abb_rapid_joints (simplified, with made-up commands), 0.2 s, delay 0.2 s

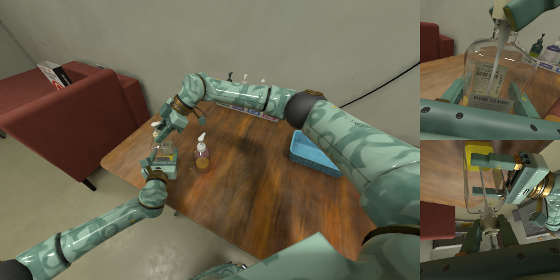R joints 85 25 -80 80 -92 66 -64, 565 15 182, 0 71 -71, -100 0 0, 31. L joints 50 23 -83 95 -27 -63 -68, 576 9 80, 94 -32 -13, -32 -95 -2, 72. Torso joints 274. Base. Head -20 48. Camera 167 -27 557, 63 -23 -74, -34 -94 0
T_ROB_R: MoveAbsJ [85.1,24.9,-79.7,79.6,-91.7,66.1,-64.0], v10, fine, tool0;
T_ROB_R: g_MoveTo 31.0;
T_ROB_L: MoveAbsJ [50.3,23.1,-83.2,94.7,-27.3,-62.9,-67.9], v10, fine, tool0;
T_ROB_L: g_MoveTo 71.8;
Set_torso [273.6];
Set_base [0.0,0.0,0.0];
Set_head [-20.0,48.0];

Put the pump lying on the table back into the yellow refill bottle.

T_ROB_R: MoveAbsJ [84.8,25.3,-79.8,79.5,-91.6,66.1,-64.5], v30, fine, tool0;
T_ROB_R: g_MoveTo 23.6;
T_ROB_L: MoveAbsJ [50.2,23.1,-83.3,94.7,-28.0,-62.9,-67.5], v10, fine, tool0;
T_ROB_L: g_MoveTo 66.3;
Set_base [-0.1,-0.1,0.0];
Set_head [-19.9,47.9];
